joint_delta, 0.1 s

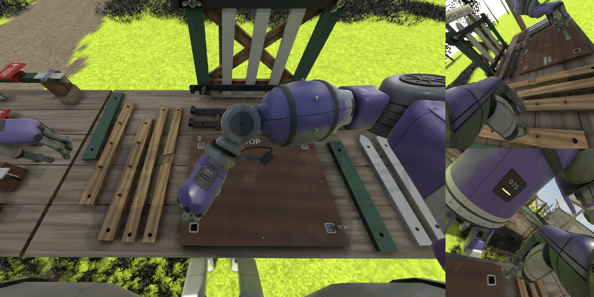R joints 96 29 -97 125 118 -52 -74, 185 60 961, -20 27 -94, -83 47 31, 0, tips 15 39 124, 24 55 125, 6 53 125, -10 41 59. L joints 89 108 -82 108 130 -60 -75, 312 430 990, 0 0 -100, -50 87 0, 20, tips 15 -29 124, 24 -64 125, 7 -65 126, -10 -40 66. Torso joints 463. Base. Head 0 60. Camera 138 0 1333, 50 0 -87, 0 -100 0

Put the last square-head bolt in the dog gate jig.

R462438477445499472434499t500505498i499497499m500496498r500500500 L500501501502500501501501i500500500m500499500r500500500 B500500500 E500499
